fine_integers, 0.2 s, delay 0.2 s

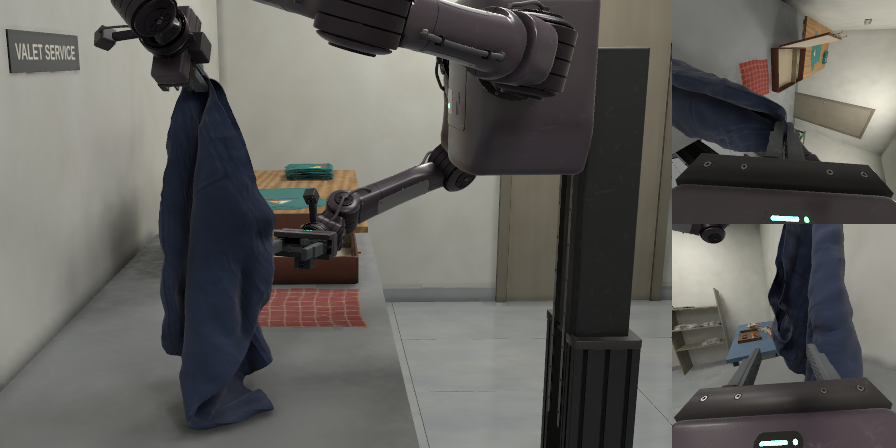R 421 -44 241, 33 94 8, 94 -33 0, 65. L 542 60 540, -19 -85 -50, -7 -49 87, 3. Base. Camera 346 1251 571, -1 -98 -21, -100 1 0
42105,-4356,24121,-13879,-9808,-14956,6546,54229,5965,54019,20864,-1842,-1546,337,0,0,0

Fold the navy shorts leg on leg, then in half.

43273,-915,23909,-12852,-9898,-14744,6546,54213,5963,54074,20844,-1835,-1559,41,8,5,1
